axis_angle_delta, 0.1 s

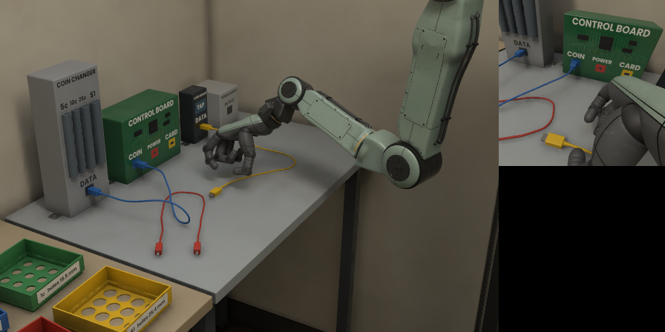R 567 -101 39, 13 45 -88, 96 -27 0, 28, tips 22 24 129, 22 89 131, 8 52 89, -14 48 79. Camera 46 1352 782, 27 -86 -42, -95 -30 0

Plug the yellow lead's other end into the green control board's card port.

position: 0.6 1.8 -1.6; rotation: 0.94 0.32 0.10 0.4; gripper: 2.1; thumb: 0.0 0.5 0.0; index: 0.1 -0.5 0.0; middle: 0.0 0.1 -0.1; ring: 0.0 0.0 0.0
